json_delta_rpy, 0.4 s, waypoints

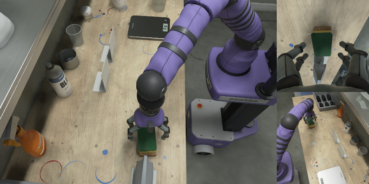R 447 437 994, 0 13 -99, -99 -15 -2, 91, tips 18 -54 147, 18 53 147, -18 53 147, -18 -53 147. Camera 447 682 1665, 6 -52 -85, -99 -11 -1

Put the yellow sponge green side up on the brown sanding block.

{"arm": {"position": {"x": -10.3, "y": -14.4, "z": 67.7}, "rotation": {"roll": -0.1, "pitch": 0.1, "yaw": 0.0}, "grip": 0.73, "thumb": {"thumb_x": 0.0, "thumb_y": -0.5, "thumb_z": 0.0}, "index": {"index_x": 0.0, "index_y": 0.9, "index_z": -0.1}, "middle": {"middle_x": 0.0, "middle_y": 0.9, "middle_z": -0.1}, "ring": {"ring_x": 0.0, "ring_y": -0.9, "ring_z": -0.1}}}
